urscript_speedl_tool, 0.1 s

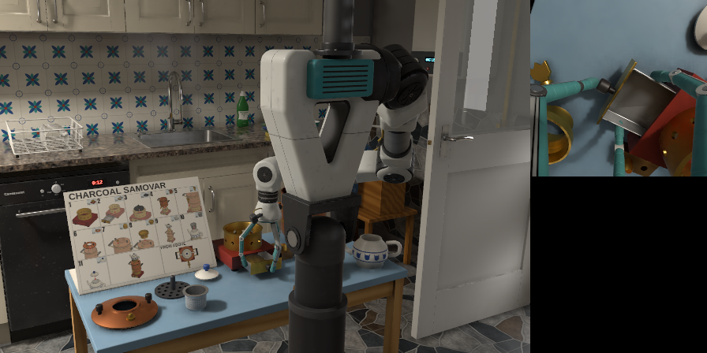R 6 658 1485, -3 100 0, -51 -1 86, 90, tips 0 -40 199, 51 30 200, -47 29 200. Base. Camera 698, 0 25 97, 100 -1 0

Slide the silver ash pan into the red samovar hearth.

speedl(in_tool([-0.005, 0.016, 0.004, 0.00, 0.00, 0.00]), a=5)
rq_move(146)
set_thumb([0.000, 0.000, 0.000])
set_index([0.000, 0.000, 0.000])
set_middle([0.000, 0.000, 0.000])
set_base([0.000, 0.000, 0.00])
